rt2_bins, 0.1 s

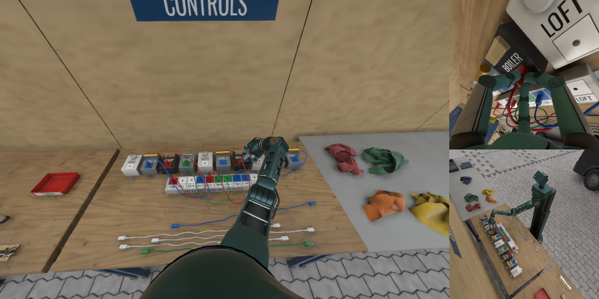R 630 -211 85, 17 41 -89, -97 -9 -23, 12, tips 0 -16 152, 9 5 150, -15 8 152. Base. Camera 109 -12 722, 69 -11 -71, -16 -99 0

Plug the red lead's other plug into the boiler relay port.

0 128 128 128 128 128 128 218 128 127 128 127 128 127 127 129 128 128 128 128
